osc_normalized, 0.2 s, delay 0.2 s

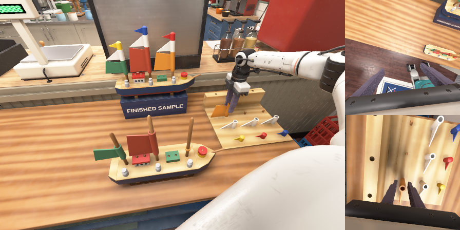R 455 -591 61, -1 -2 -100, -91 40 0, 36. L 434 270 516, 0 0 -100, 0 -100 0, 128. Base. Head -32 44. Camera 140 -44 546, 61 -38 -69, -53 -85 0

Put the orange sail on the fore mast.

[0.000, 0.000, -0.003, -0.012, 0.009, -0.014, 1.00, 0.000, 0.000, 0.000, 0.000, 0.000, 0.000, -1.00, 0.000, 0.000, 0.000, 0.000, 0.000]
